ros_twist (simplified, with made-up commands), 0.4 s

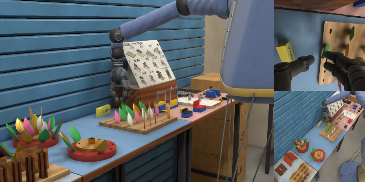R 687 -583 83, -10 25 -96, -88 42 21, 23, tips 0 -23 176, 15 21 178, -15 22 178. Base. Camera 275 1370 503, 16 -97 -19, -99 -16 -1

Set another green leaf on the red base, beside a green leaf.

twist: {linear: {x: 0.000, y: 0.000, z: -0.001}, angular: {x: -0.01, y: 0.00, z: 0.00}}
gripper: {position: 0.019}
thumb: {thumb_x: 0.000, thumb_y: 0.009, thumb_z: 0.000}
index: {index_x: 0.000, index_y: -0.008, index_z: 0.000}
middle: {middle_x: 0.000, middle_y: -0.008, middle_z: 0.000}
cmd_vel: {linear: {x: 0.000, y: 0.000}, angular: {z: 0.000}}
